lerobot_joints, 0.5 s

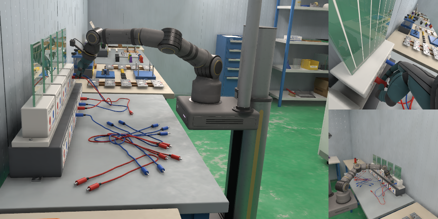R joints -40 63 -76 73 49 60 76, 633 -42 127, 40 28 -87, 0 -95 -30, 2, tips 14 28 90, 15 47 91, 6 38 53. Torso joints 536. Base. Camera 502 1585 439, -16 -95 -26, -99 15 5
{"j1.pos": -40.5, "j2.pos": 62.7, "j3.pos": -76.3, "j4.pos": 72.7, "j5.pos": 49.1, "j6.pos": 59.8, "j7.pos": 76.5, "grip.pos": 2, "thumb_x.pos": 13.6, "thumb_y.pos": 28.4, "thumb_z.pos": 90.1, "index_x.pos": 15.5, "index_y.pos": 47.1, "index_z.pos": 91.5, "middle_x.pos": 5.5, "middle_y.pos": 37.9, "middle_z.pos": 52.9, "t1.pos": 535.5, "forward.pos": 0.0, "left.pos": 0.0, "turn_left.pos": 0.0}

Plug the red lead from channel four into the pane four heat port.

{"j1.pos": -47.2, "j2.pos": 74.2, "j3.pos": -85.0, "j4.pos": 71.6, "j5.pos": 41.9, "j6.pos": 56.9, "j7.pos": 82.7, "grip.pos": 0, "thumb_x.pos": 16.9, "thumb_y.pos": 47.4, "thumb_z.pos": 79.0, "index_x.pos": 19.4, "index_y.pos": 29.3, "index_z.pos": 78.8, "middle_x.pos": 5.5, "middle_y.pos": 37.9, "middle_z.pos": 52.3, "t1.pos": 537.1, "forward.pos": 0.2, "left.pos": -0.1, "turn_left.pos": 0.0}
